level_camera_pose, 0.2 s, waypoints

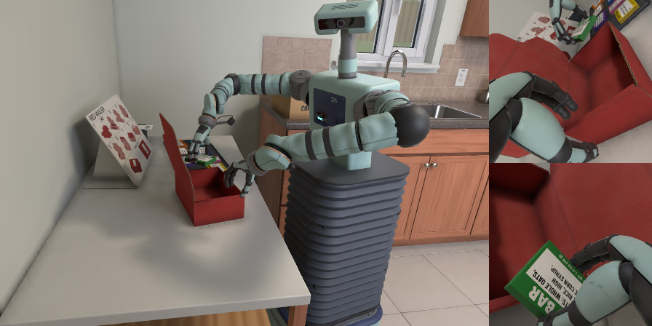R -136 438 1166, 0 100 1, -50 0 -87, 62, tips 13 3 105, 17 77 106, 4 78 105. L -4 422 887, -24 97 11, 66 24 -71, 40, tips 13 -13 105, 18 -66 105, 4 -66 106. Base. Camera 1359, 2 36 93, 100 -5 0
R466609542500600501450500413062t500500500i500500500m500500500 L499605472476597511566524429040t500500500i500500500m500500500 B500500500

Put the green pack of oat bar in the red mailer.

R474610512500600500418500443048t499516500i500489501m500495500 B500499500
